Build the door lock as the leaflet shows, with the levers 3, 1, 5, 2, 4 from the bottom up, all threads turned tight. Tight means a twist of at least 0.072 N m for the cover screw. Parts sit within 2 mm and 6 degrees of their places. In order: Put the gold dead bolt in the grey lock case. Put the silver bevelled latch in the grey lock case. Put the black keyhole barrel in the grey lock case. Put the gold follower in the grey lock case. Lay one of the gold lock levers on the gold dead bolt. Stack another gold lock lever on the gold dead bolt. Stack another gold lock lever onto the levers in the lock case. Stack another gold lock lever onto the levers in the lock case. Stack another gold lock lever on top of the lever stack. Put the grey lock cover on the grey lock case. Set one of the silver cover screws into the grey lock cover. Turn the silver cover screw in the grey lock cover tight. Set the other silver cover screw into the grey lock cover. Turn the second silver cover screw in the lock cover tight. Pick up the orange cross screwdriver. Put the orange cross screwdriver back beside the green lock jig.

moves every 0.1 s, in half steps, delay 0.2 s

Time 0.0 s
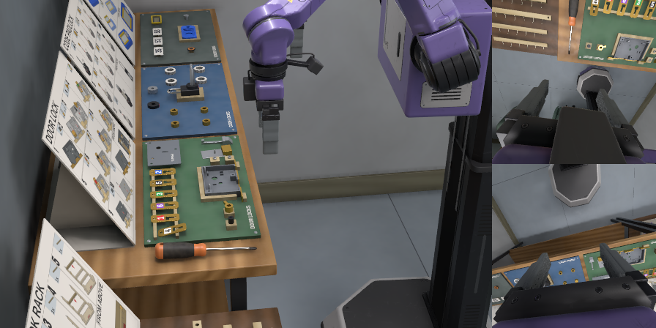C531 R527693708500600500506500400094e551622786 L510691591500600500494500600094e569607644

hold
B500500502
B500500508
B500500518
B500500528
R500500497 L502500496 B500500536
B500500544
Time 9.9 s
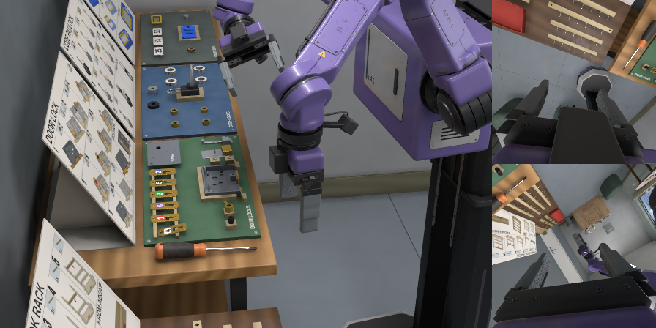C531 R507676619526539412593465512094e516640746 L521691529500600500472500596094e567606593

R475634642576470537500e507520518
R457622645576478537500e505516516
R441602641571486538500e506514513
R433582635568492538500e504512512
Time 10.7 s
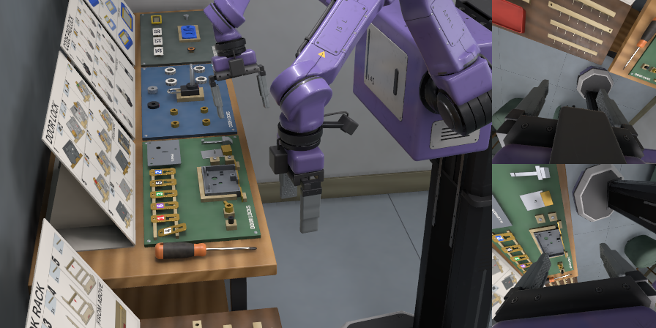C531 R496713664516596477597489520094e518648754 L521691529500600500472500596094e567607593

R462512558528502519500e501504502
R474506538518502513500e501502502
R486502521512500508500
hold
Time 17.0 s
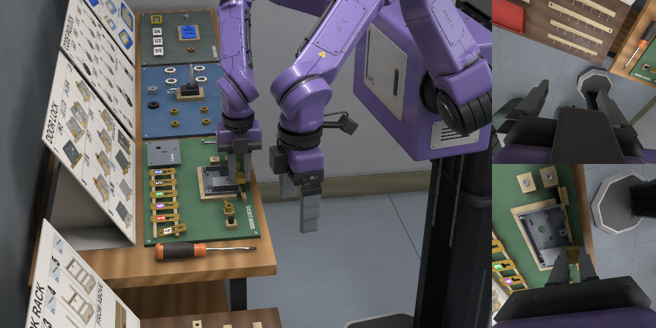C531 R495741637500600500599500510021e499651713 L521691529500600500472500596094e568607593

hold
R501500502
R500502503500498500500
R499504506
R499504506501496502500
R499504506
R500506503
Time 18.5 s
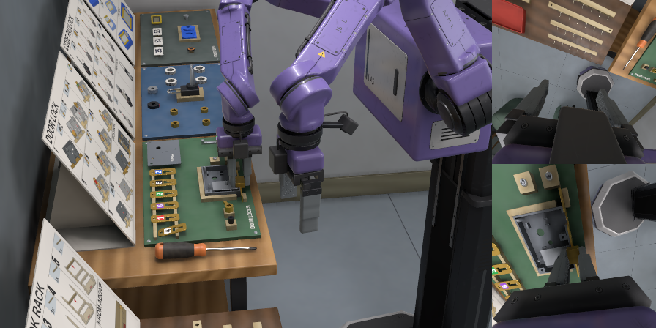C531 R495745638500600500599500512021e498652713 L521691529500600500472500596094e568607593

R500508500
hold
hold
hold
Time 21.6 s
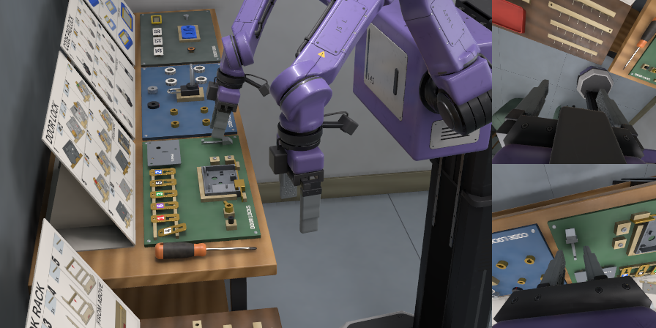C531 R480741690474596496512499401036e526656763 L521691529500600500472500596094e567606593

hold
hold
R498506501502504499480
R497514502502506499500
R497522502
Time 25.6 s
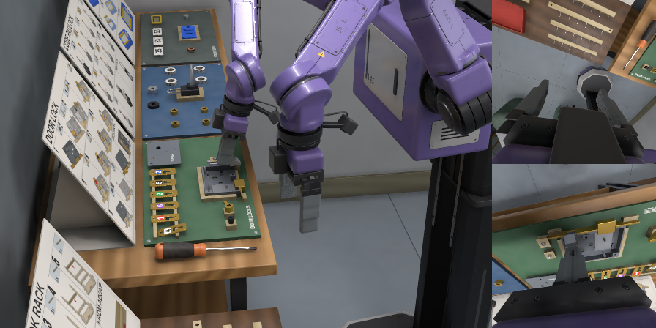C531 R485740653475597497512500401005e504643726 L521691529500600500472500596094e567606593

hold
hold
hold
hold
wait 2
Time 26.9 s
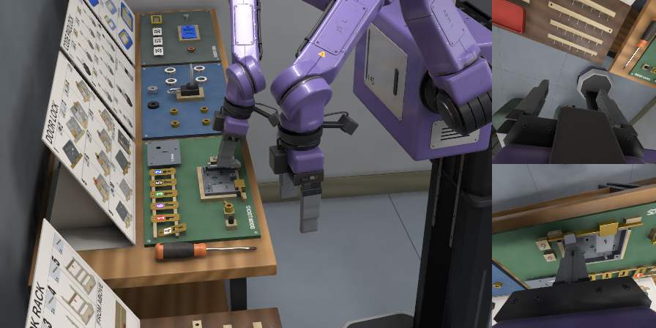C531 R485742653475597497512500401005e504644726 L521691529500600500472500596094e567606593

R500512500
R500510500
R500510500
R500512500
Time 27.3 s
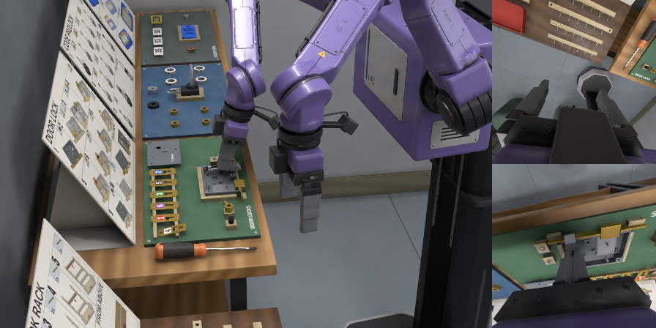C531 R485744653475597497512500401005e503645725 L521691529500600500472500596094e567606593

R500514500
R498512501
hold
R500500500
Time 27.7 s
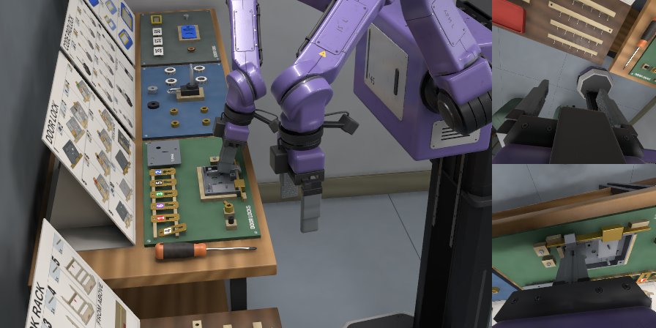C531 R485746653475597497512500401005e503646724 L522691529500600500472500596094e567606593

hold
hold
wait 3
R500500500500500500510
R498500501500500500505
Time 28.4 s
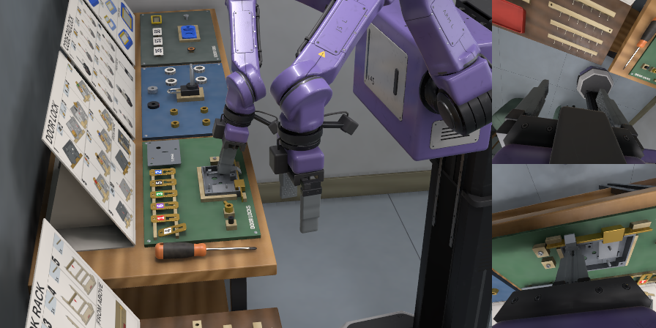C531 R485746653475597497512500401005e502646724 L521691529500600500472500596094e567606593

hold
hold
hold
hold
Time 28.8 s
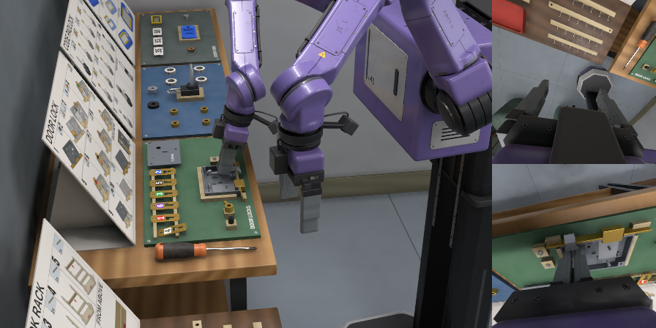C531 R485746653475597497512500401009e502646724 L521691529500600500472500596094e567606593

hold
R500478500
R502454493502494499500
R506434462502470496500
R511434427504444492500e498488478
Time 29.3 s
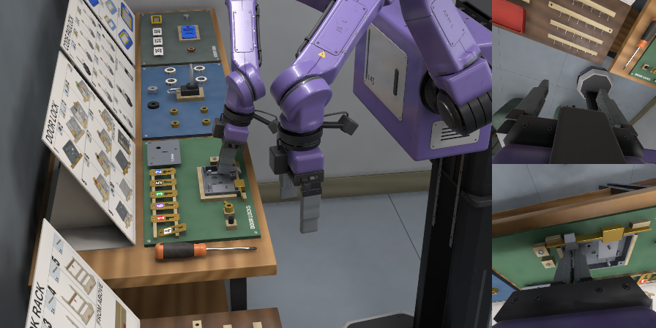C531 R485745653475597497512500401009e503646724 L521691529500600500472500596094e567606593

R513454400506422488500e485510456
R514478392507412487533e477530442
R513496395509408485500e475536430
R514500399508406488500e475546427
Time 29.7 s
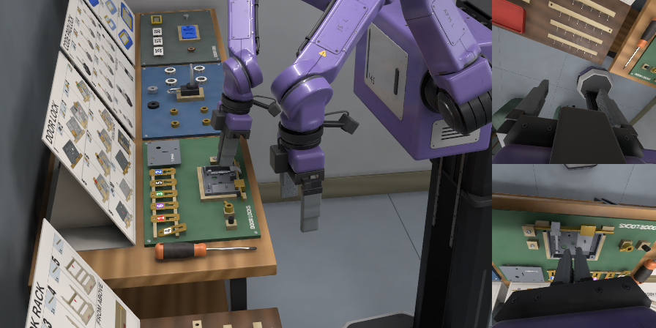C531 R486735641481598492544501410009e503643722 L522690529500600500472500596094e567606593

R514500405510406490500e481544421
R515500406511406491500e486546412
R514502402513408494500e493546398
R513502398515410496500e501548389
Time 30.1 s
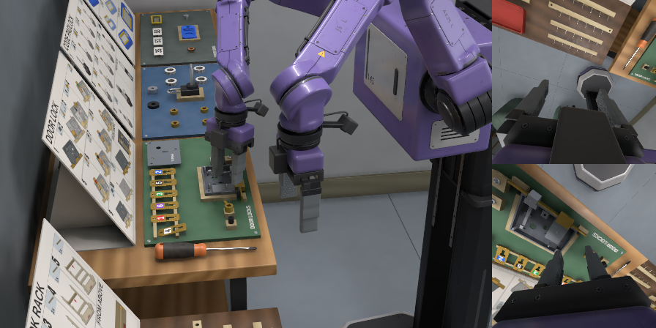C531 R489734624494599491585501447042e499649709 L521691529500600500472500596094e567606593

R511504399513420497500
R510508410509434498500
R507514438506456501500
R504518463501474502500
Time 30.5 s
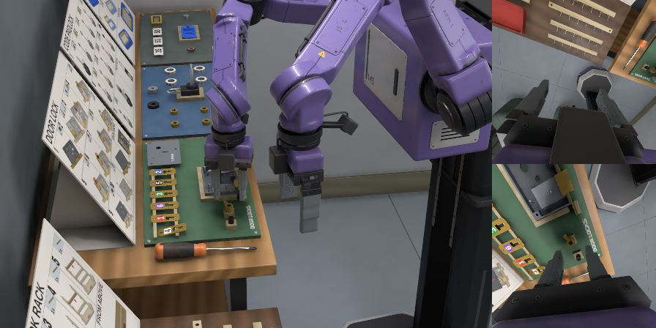C531 R491735607500600498600500495042e499657691 L521691529500600500472500596094e567606593

R500518487
R498514497
R498510501
hold
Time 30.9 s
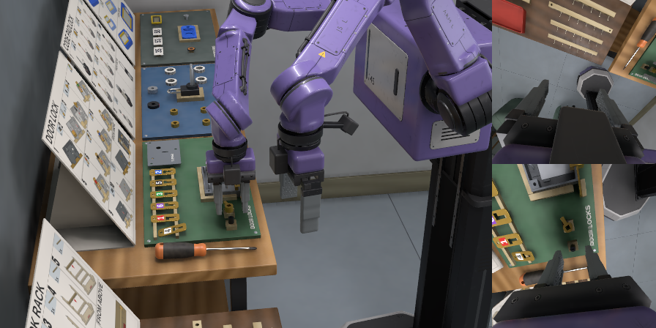C531 R491738600500600500599500511042e501661681 L521691529500600500472500596094e567606593

hold
R500500500
R500500500
hold
hold
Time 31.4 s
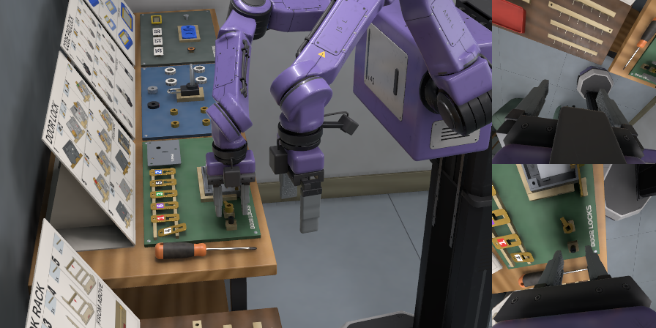C531 R491739601500600500599500511042e501662681 L521691529500600500472500596094e567606593

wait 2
R498506501502498499480
R498512504
R498520504
R498522501501498502500
R500522500
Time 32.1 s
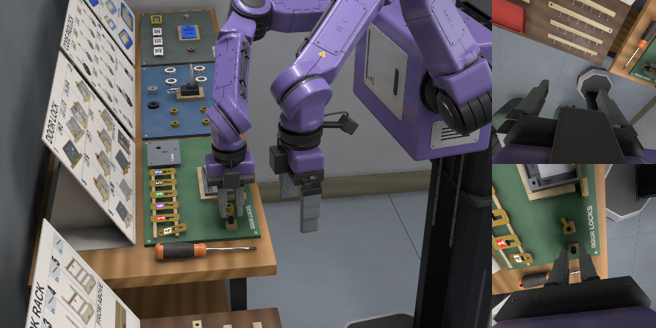C531 R491740601500600500599500512022e501663681 L521691529500600500472500596094e567606593

R500518500
R500512500
R498506501
hold
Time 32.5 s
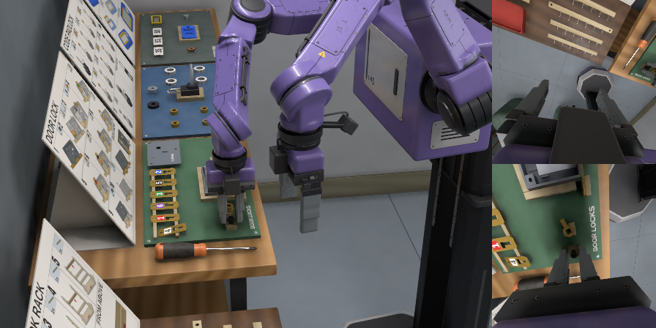C531 R491743601500600501599500513022e501664680 L521691529500600500472500596094e567606593

hold
hold
R500500500500500500478
hold
hold
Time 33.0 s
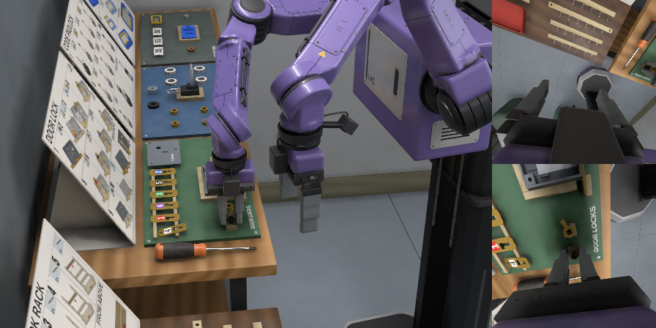C531 R491744601500600501599500513022e501664680 L521691529500600500472500596094e567606593

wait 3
R501478502e498496507
R499460508
R492450545
R486458585
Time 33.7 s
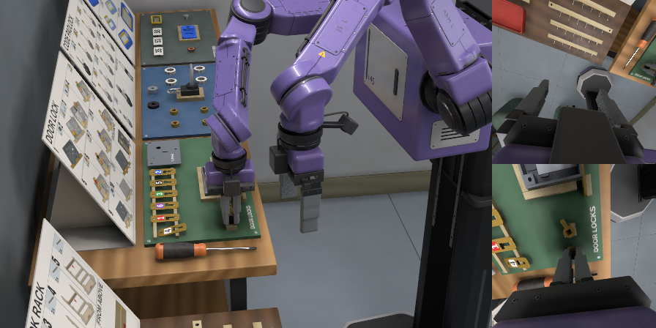C531 R491744601500600501599500513010e501664680 L521691529500600500472500596094e567607593

R479474621e478468620
R476486637e483480633
R476498640e491494633
R479502634e501494627
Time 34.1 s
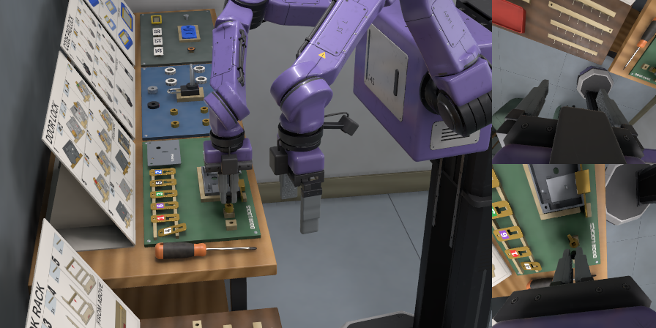C531 R489736612499600500599501513010e498658693 L522691529500600500472500596094e568607593

R483504616e508500609
R485508596
R490514564502500499500
R494520538
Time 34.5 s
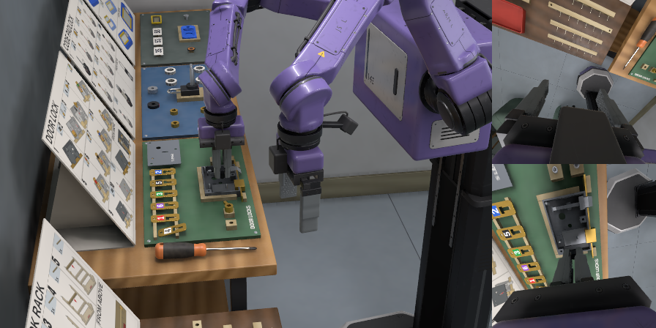C531 R485736635499600500599501513010e497657715 L521691529500600500472500596094e567606593

R498518514
R498514504
R500508500
R500506500
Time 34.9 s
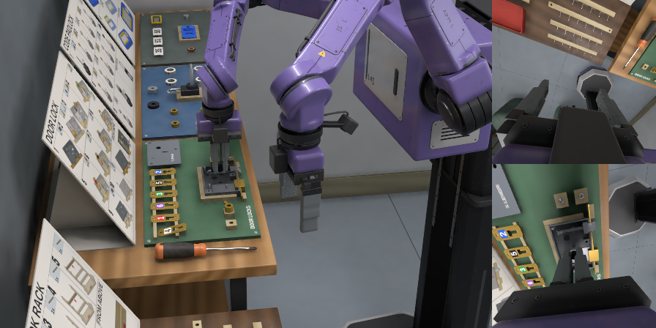C531 R484738643500600500599500513010e499659722 L521691529500600500472500596094e568607593

hold
R500502500
hold
hold
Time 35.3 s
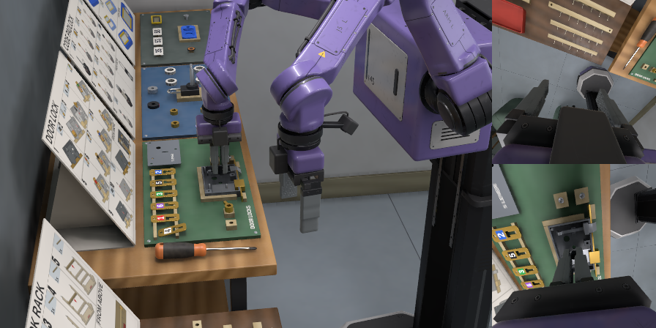C531 R484740643500600501599500513010e498659722 L521691529500600500472500596094e568607593

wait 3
R500502500
R500504500
R501508502
R501510502
R501512502
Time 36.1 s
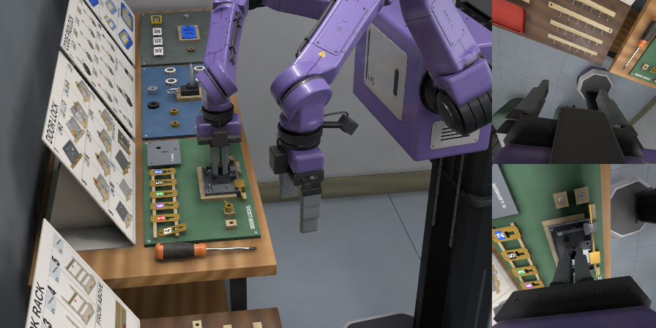C531 R484740643500600501599500513010e498659722 L521691529500600500472500596094e568607593

R500514500
R500514500
R500514500
R500514500
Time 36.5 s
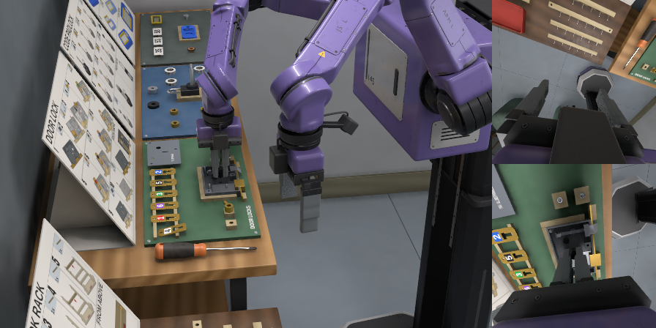C531 R484742643500600501599500513010e498660721 L521691529500600500472500596094e568607593

R500514500
R500514500
R500512500
R500510500
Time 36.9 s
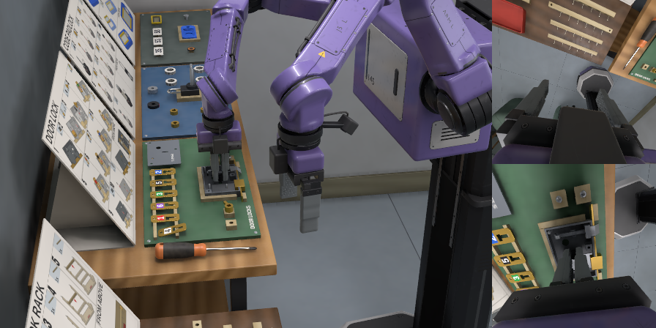C531 R484745644500600501599500513010e498661721 L521691529500600500472500596094e568607593

hold
hold
hold
R500500500500500500510
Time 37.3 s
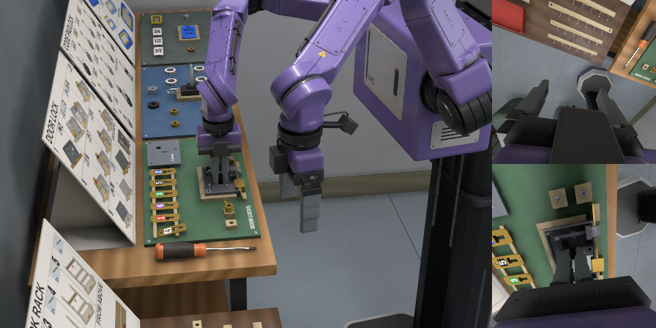C531 R484746643500600501599500513010e498662721 L521691529500600500472500596094e568607593

R500500500500500500508
hold
hold
hold
hold
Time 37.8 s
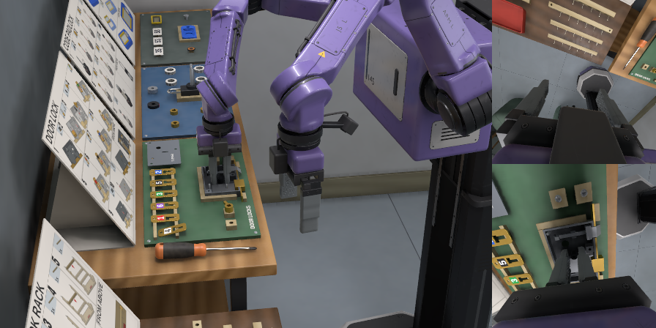C531 R484746643500600501599500513018e498662721 L521691529500600500472500596094e568607593

R500476500e501494502
R502452493500496500500e502484503
R508432458500484500500e498476476
R516434421500468500500e493478437
R523454382500452500500e490490398
R527476366500446500530e493504383
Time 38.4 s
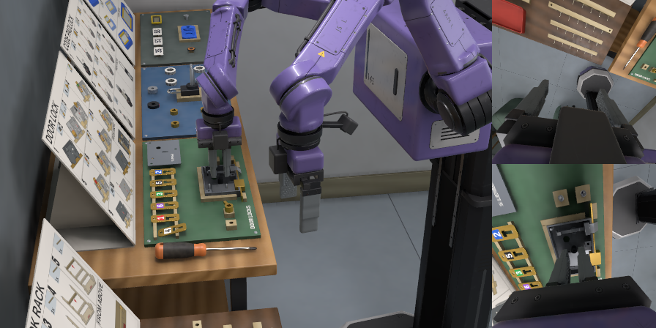C531 R484740642500600500599500515018e498660721 L521691529500600500472500596094e567606593

R526496372499450498500e499516383
R522504393499460498500e503526398
R515514429499476498500
R509520460498486501500
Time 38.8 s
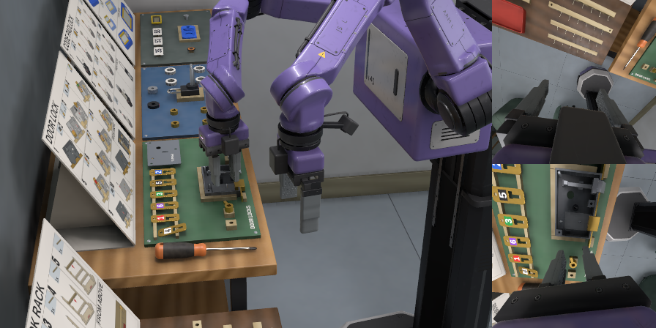C531 R488734621500600501590500543048e497659702 L521691529500600500472500596094e568607593

R502520483
R501516494
hold
R500506500
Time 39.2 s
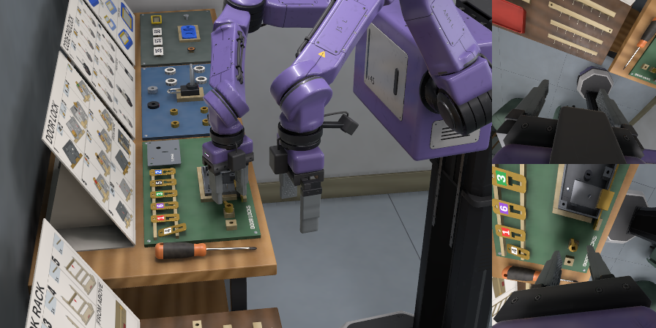C531 R490737611500600501585499553048e497663693 L521691529500600500472500596094e567606593

hold
hold
hold
hold
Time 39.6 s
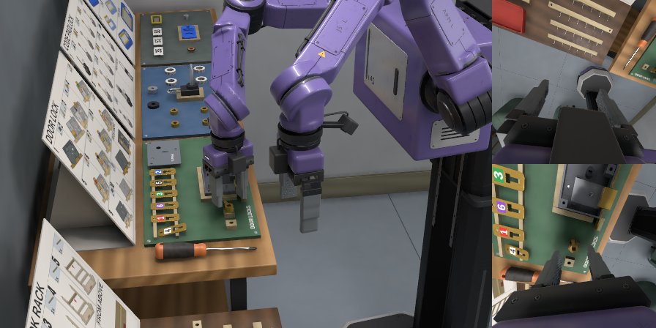C531 R490738611500600500585500553048e497664692 L521691529500600500472500596094e567606593

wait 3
R500502503500496500480
R500504503500490500500
R500508503500488500500
R500510503500488500500
R498516501
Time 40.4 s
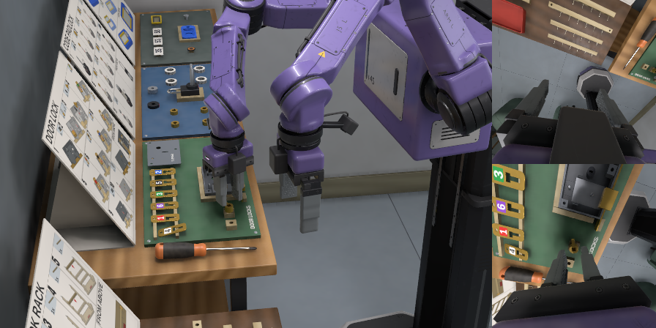C531 R490739612500600500584500555028e497664693 L521691529500600500472500596094e567606593

R498520501
R500520500
R500518500
R500512500
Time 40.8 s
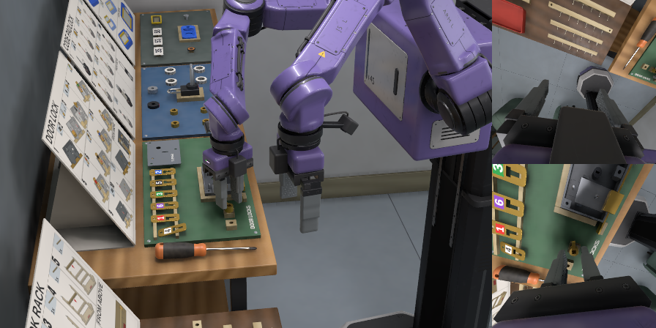C531 R490741612500600500581500559028e497665693 L521691529500600500472500596094e567606593

hold
hold
hold
R501500502500500500472
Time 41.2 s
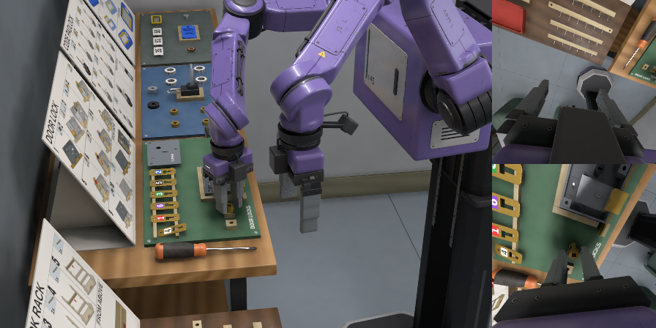C531 R490743612500600500581500559028e497666692 L521691529500600500472500596094e567606593

hold
R500500500
hold
hold
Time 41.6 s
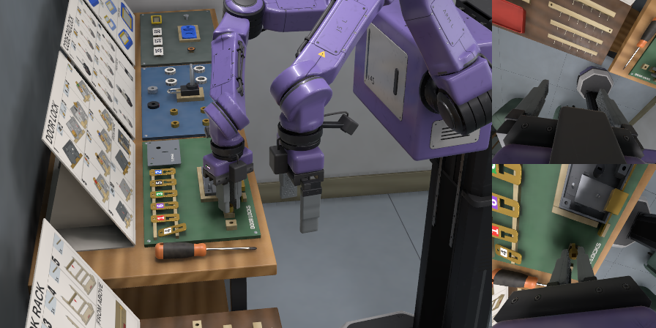C531 R490743612500600500581500559016e497666692 L521691529500600500472500596094e567606593

hold
R499476506e499492511
R497456518500502500500e497478522
R485450558500512500500e494468563
R473466604500526500500e494470602
R463484637500536500500e498478626
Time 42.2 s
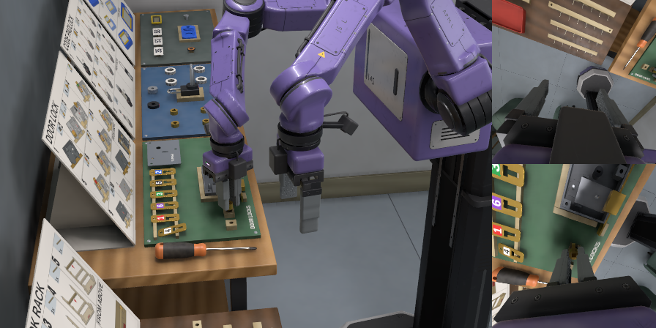C531 R489740612500600500581500559016e497665694 L521691529500600500472500596094e567606593

R461496646502542499500e508484632
R463502634502538499500e515490618
R472506612502532499500e518498596
R481512576502520499500
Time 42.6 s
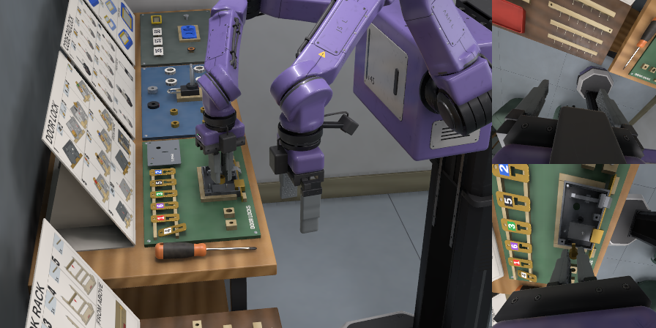C531 R484736632499600499590501544016e497661713 L521691529500600500472500596094e567606593

R489520544
R495520519502504499500
R498516507
R498508501
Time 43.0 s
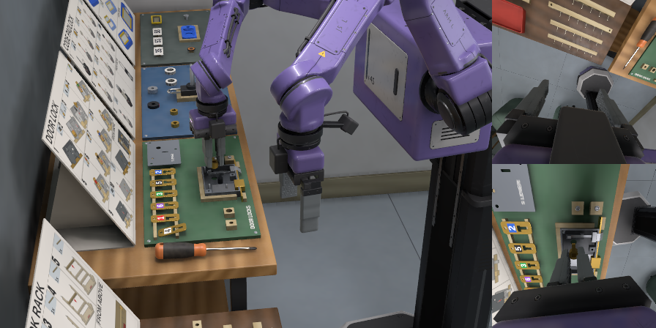C531 R480738647500600500595500530016e499661726 L521691529500600500472500596094e567606593

R500506500
hold
hold
hold
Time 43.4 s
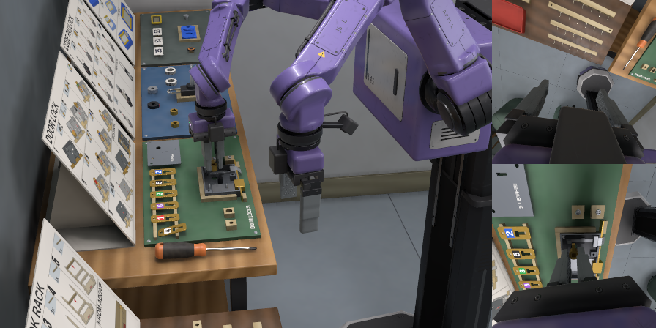C531 R480740648500600500595500530016e499662726 L521691529500600500472500596094e567606593

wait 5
R501504502500502500500
R501508502
R501512502
R500514500
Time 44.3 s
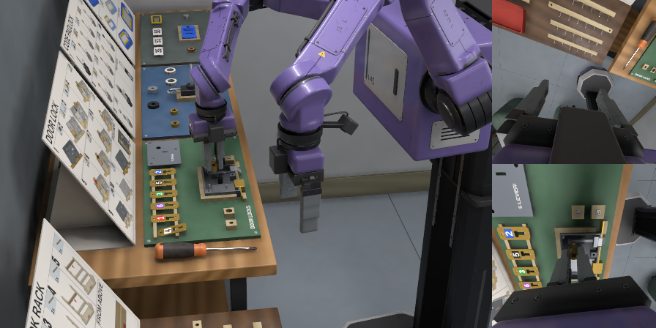C531 R480740648500600500596500529016e499662726 L521691529500600500472500596094e567607593

R500514500
R500514500
R501514502
R501514502
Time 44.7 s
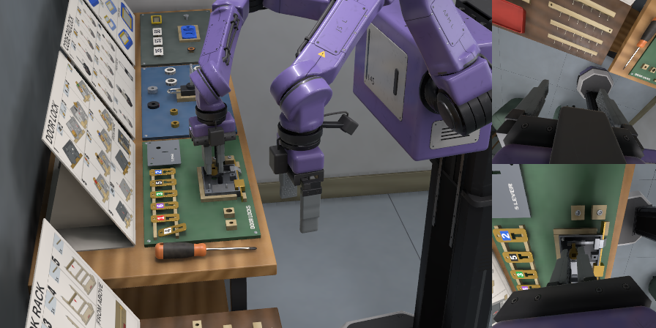C531 R480743648500600500596500529016e499663726 L521691529500600500472500596094e567607593

R500514500
R502512499
hold
R500500500
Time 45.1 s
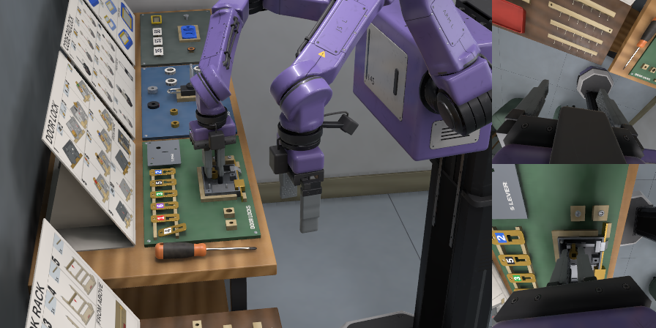C531 R480745648500600500596500529016e499664726 L521691529500600500472500596094e567607593

hold
hold
hold
hold
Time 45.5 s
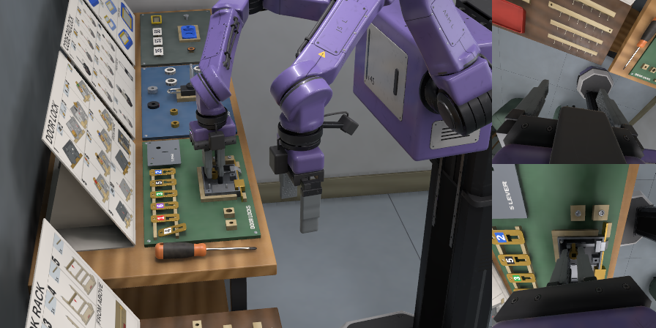C531 R480745648500600500596500529016e499664726 L521691529500600500472500596094e567607593

hold
hold
R500500500
R500502500
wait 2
R500504500
hold
R500502500
hold
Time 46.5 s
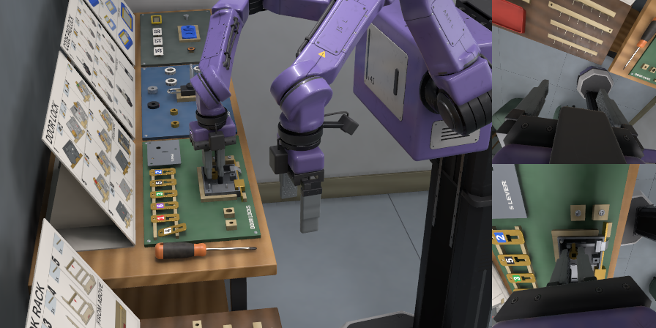C531 R480745648500600500596500529016e499664726 L521691529500600500472500596094e567606593

hold
hold
R501502502
hold
R501504502
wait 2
R500502500
hold
R500502503
hold
R502502503
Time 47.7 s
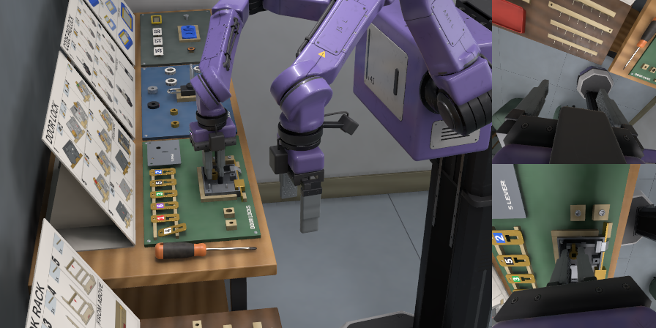C531 R480746648500600500596500529016e499664726 L521691529500600500472500596094e567607593

R503502500
hold
R502502499
R499502498
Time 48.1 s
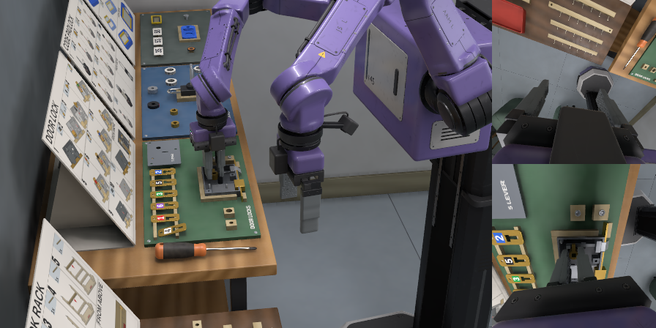C531 R480746648500600500596500529016e499664726 L521691529500600500472500596094e567607593

hold
hold
hold
R496502501
R495502504
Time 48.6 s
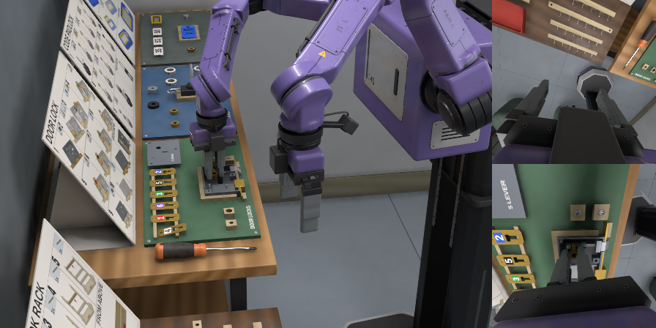C531 R480746648500600500596500529016e499664725 L522691529500600500472500596094e567606593

hold
R498502504
R499502506
hold
